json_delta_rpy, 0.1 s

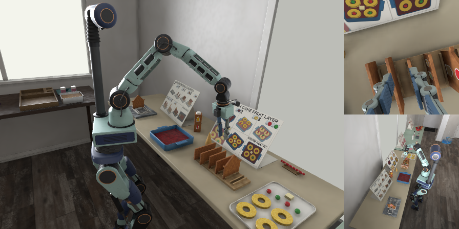R 551 -213 190, 16 4 -99, 28 -96 0, 30. Base. Camera -17 -1134 731, 27 88 -38, 96 -27 3

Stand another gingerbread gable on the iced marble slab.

{"arm": {"position": {"x": -0.9, "y": -23.9, "z": -0.6}, "rotation": {"roll": -0.8, "pitch": 1.8, "yaw": 0.0}}}
